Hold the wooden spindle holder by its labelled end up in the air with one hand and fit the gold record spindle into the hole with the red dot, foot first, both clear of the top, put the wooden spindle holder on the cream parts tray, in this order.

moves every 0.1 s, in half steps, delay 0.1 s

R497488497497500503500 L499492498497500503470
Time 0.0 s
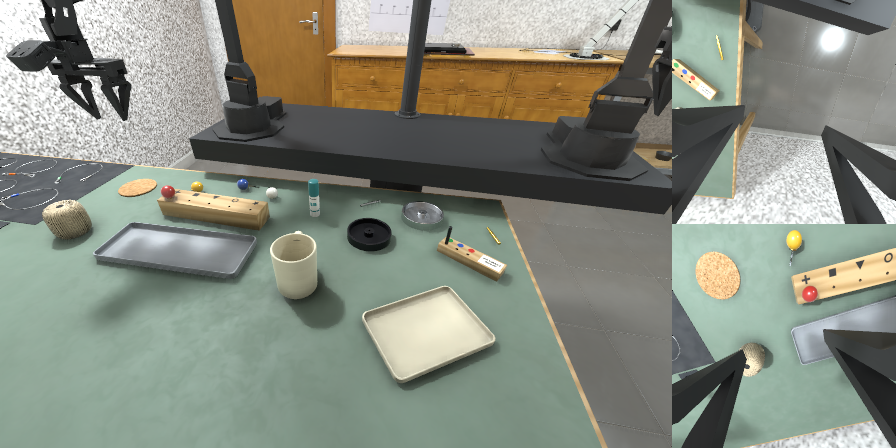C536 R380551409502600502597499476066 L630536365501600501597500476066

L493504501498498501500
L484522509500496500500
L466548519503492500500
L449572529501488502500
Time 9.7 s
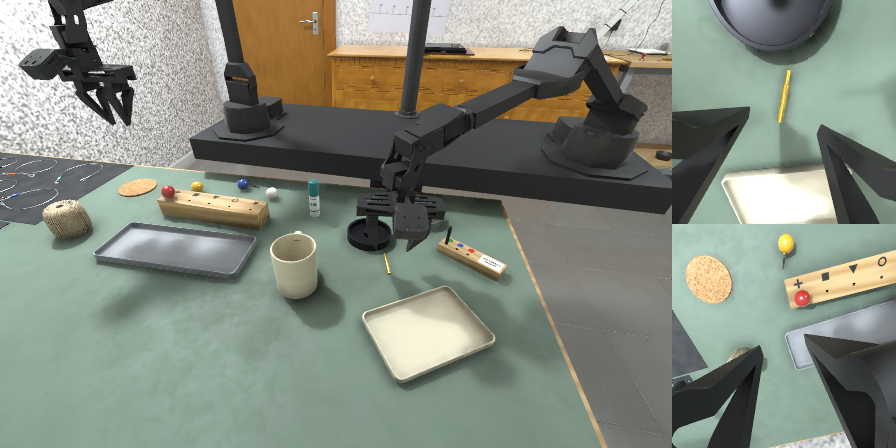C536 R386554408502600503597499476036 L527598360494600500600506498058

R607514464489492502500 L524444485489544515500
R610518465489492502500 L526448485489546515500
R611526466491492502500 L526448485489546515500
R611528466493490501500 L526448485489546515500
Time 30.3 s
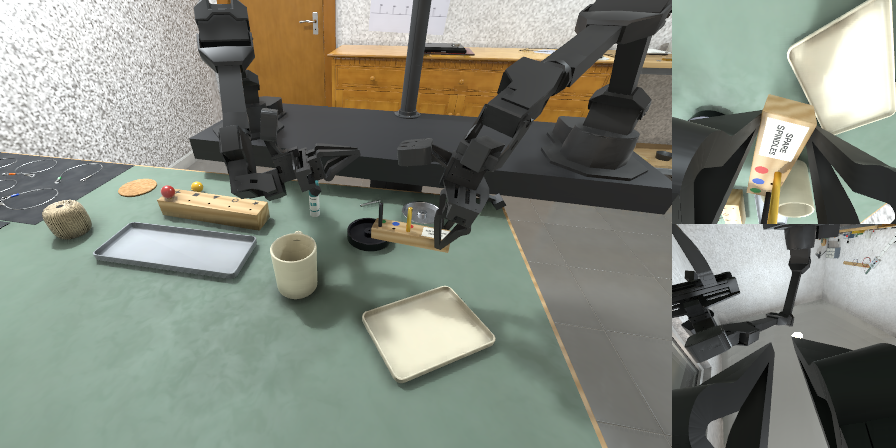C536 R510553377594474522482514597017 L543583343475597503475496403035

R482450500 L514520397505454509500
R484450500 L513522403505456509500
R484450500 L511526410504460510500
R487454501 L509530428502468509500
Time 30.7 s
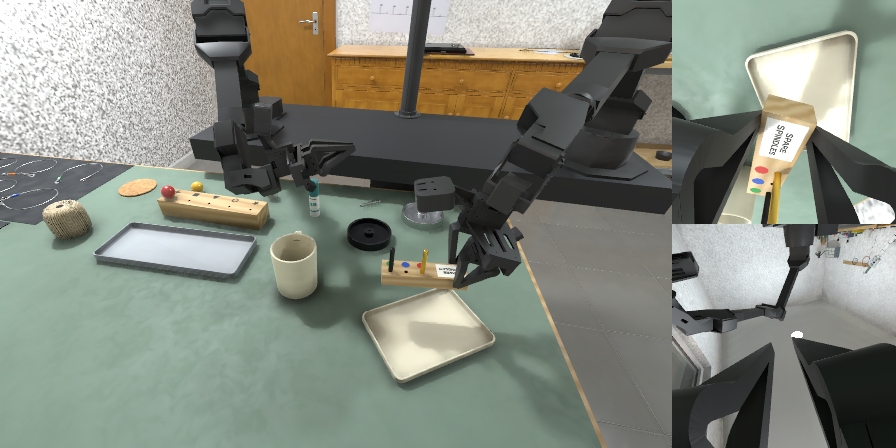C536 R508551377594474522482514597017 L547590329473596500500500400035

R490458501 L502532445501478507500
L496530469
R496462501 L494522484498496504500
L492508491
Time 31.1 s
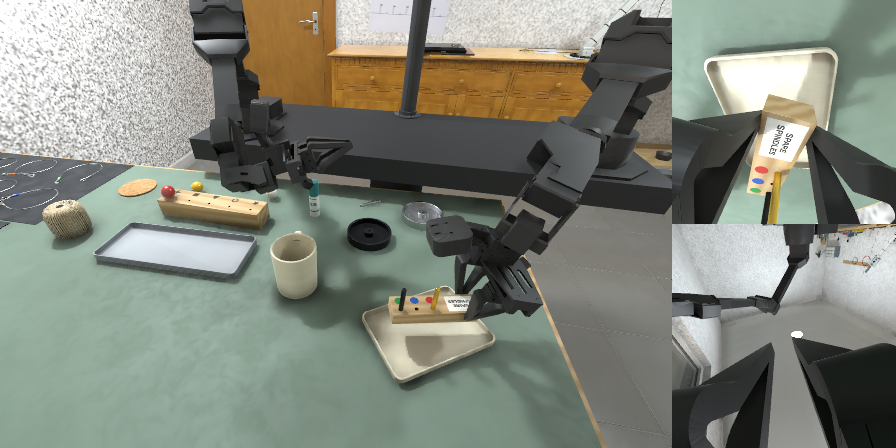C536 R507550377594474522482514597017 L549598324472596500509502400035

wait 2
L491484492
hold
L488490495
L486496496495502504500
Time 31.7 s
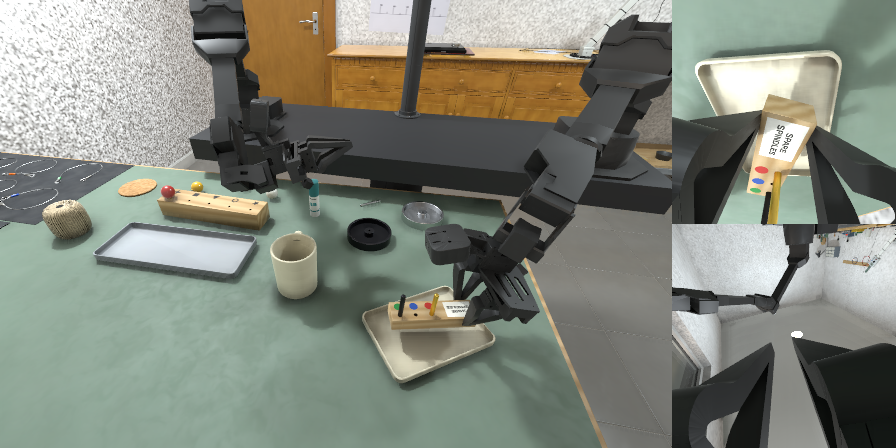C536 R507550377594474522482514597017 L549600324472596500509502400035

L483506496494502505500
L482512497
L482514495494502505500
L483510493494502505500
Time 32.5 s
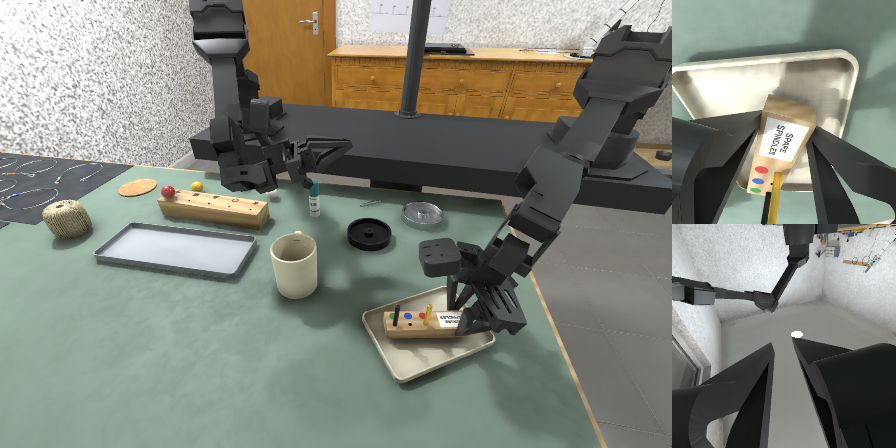C536 R507550377594474522482514597017 L548607324471596498508501400035

hold
hold
L486480491497500505517
hold
hold
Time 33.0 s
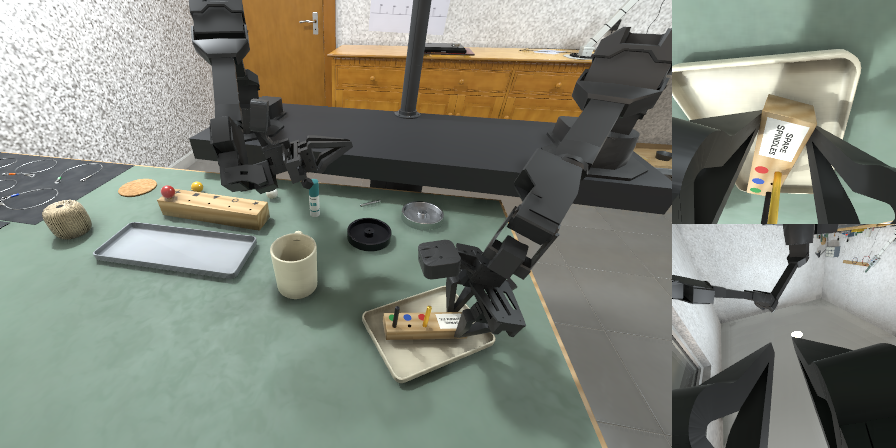C536 R507550377594474522482514597017 L547607323471596498508500400037

hold
L491476492
L492454488494500505500
L494428484492500507500
L497404484
L502376485491500508500
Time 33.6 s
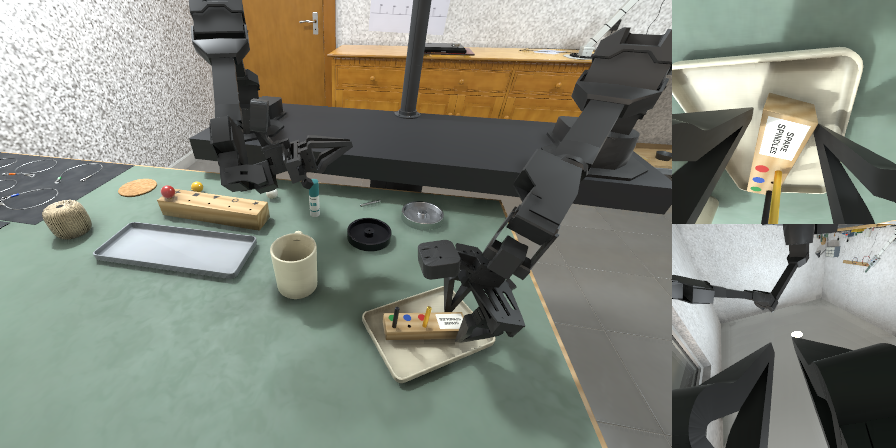C536 R507550377594474522482514597017 L547607324471596499508501400052

L515362492
L529356506491500508500
L546354519
L555356526
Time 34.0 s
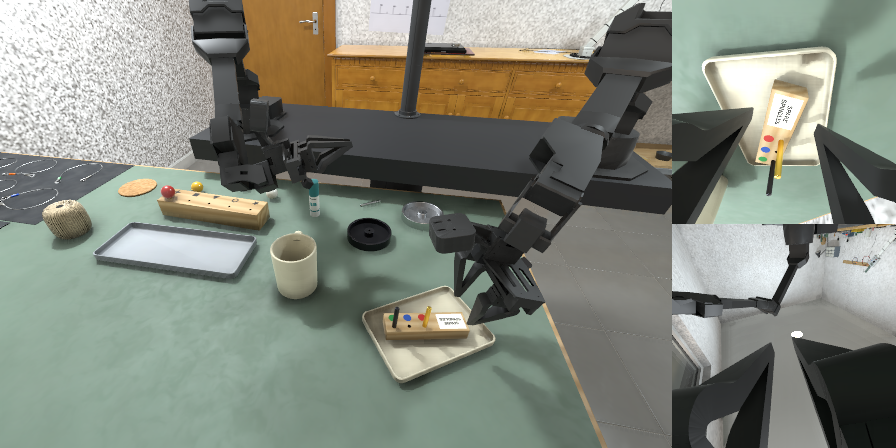C536 R507550377594474522482514597017 L551593325470595497508500400052

L551374525
L541396517
L524424509
hold
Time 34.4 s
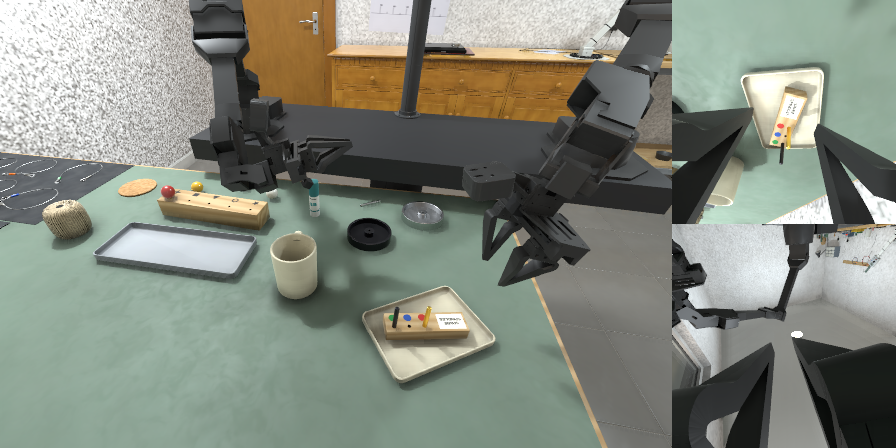C536 R507550377594474522482514597017 L559579329470595497507499400052

L500456497
hold
hold
hold
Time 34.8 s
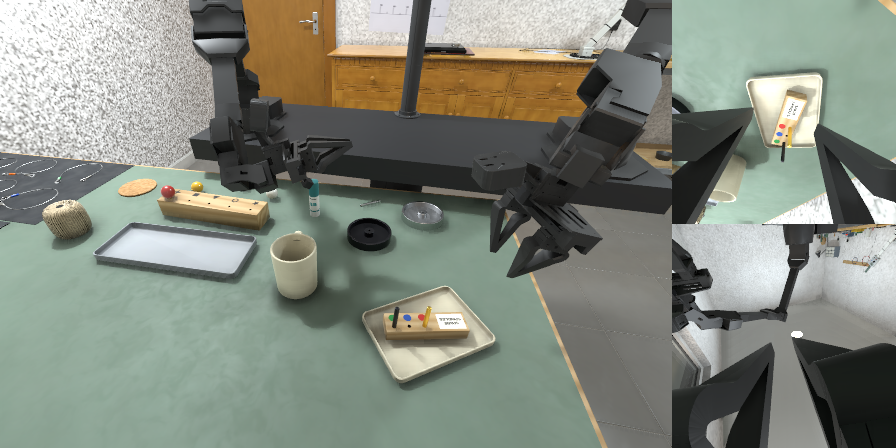C536 R507550377594474522482514597017 L560578330470595497508499400052

hold
hold
hold
hold
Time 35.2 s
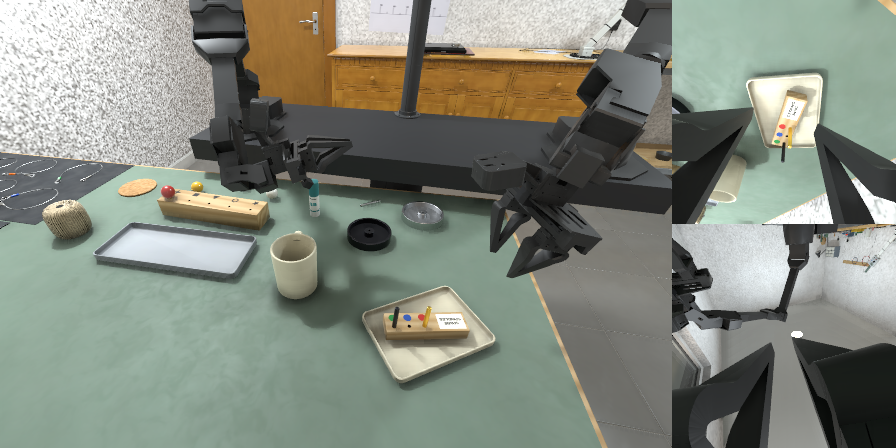C536 R507550377594474522482514597017 L560578330470595497508499400052

hold
hold
hold
hold
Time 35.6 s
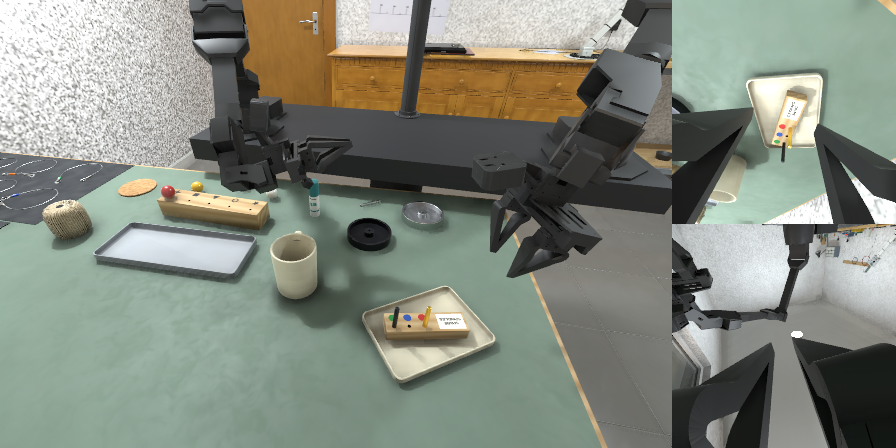C536 R507550377594474522482514597017 L560578330470595497508499400052

done
